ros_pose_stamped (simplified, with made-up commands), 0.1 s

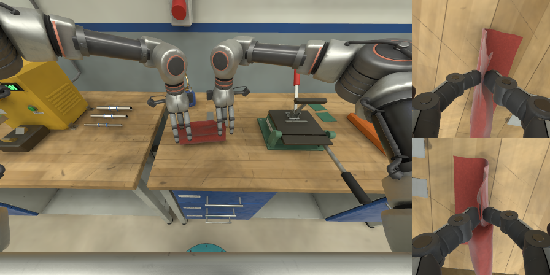R 570 -59 148, 1 -1 -100, -98 -20 -1, 0, tips 0 -9 146, 23 77 145, 0 9 147, -23 78 145. L 537 99 147, 1 0 -100, 98 19 1, 0, tips 0 11 145, 23 -78 145, 0 -7 146, -23 -77 145. Base. Head 0 48. Camera 129 0 522, 67 0 -74, 0 -100 0
right_pose: {position: {x: 0.5705, y: -0.0592, z: 0.1479}, orientation: {x: -0.774, y: 0.634, z: -0.009, w: 0.001}}
right_gripper: {position: 0.0000}
right_thumb: {thumb_x: 0.0000, thumb_y: -0.0086, thumb_z: 0.1457}
right_index: {index_x: 0.0230, index_y: 0.0774, index_z: 0.1449}
right_middle: {middle_x: 0.0000, middle_y: 0.0086, middle_z: 0.1466}
right_ring: {ring_x: -0.0230, ring_y: 0.0776, ring_z: 0.1454}
left_pose: {position: {x: 0.5371, y: 0.0992, z: 0.1472}, orientation: {x: 0.635, y: 0.773, z: 0.005, w: 0.004}}
left_gripper: {position: 0.0000}
left_thumb: {thumb_x: 0.0000, thumb_y: 0.0110, thumb_z: 0.1451}
left_index: {index_x: 0.0230, index_y: -0.0781, index_z: 0.1454}
left_middle: {middle_x: 0.0000, middle_y: -0.0066, middle_z: 0.1459}
left_ring: {ring_x: -0.0230, ring_y: -0.0774, ring_z: 0.1451}
base: {forward: 0.0000, left: 0.0000, turn_left: 0.000}
head: {pan: 0.001, tilt: 0.839}

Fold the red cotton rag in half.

right_pose: {position: {x: 0.5424, y: -0.0672, z: 0.1169}, orientation: {x: -0.774, y: 0.633, z: -0.006, w: -0.001}}
right_thumb: {thumb_x: 0.0000, thumb_y: 0.0068, thumb_z: 0.1381}
right_index: {index_x: 0.0230, index_y: 0.0782, index_z: 0.1448}
right_middle: {middle_x: 0.0000, middle_y: -0.0128, middle_z: 0.1360}
right_ring: {ring_x: -0.0230, ring_y: 0.0782, ring_z: 0.1451}
left_pose: {position: {x: 0.5081, y: 0.0922, z: 0.1162}, orientation: {x: 0.634, y: 0.773, z: 0.003, w: 0.001}}
left_thumb: {thumb_x: 0.0000, thumb_y: -0.0025, thumb_z: 0.1384}
left_index: {index_x: 0.0230, index_y: -0.0779, index_z: 0.1455}
left_middle: {middle_x: 0.0000, middle_y: 0.0123, middle_z: 0.1364}
left_ring: {ring_x: -0.0230, ring_y: -0.0780, ring_z: 0.1453}
base: {forward: -0.0001, left: -0.0002, turn_left: 0.000}
head: {pan: -0.001, tilt: 0.839}
